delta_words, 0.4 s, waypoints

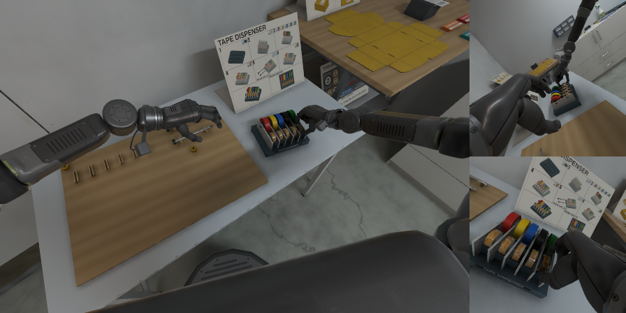R 253 608 531, -25 96 13, -36 -21 91, 19, tips 15 23 124, 15 69 125, 6 45 62, -10 43 56, -22 42 51. L -77 461 389, 50 85 16, -77 53 -36, 58, tips 15 -10 125, 24 -83 126, 6 -83 126, -10 -40 66, -21 -39 60. Base. Head -13 56. Camera 678, 0 84 55, 100 0 0

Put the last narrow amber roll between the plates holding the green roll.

R down 1 tipaway 0 close 15t502515497i502484496m500499501r500500500l501499501 L right 0 open 1t500500500i500500500m500500500r500500500l500500500 B500499500 E504501
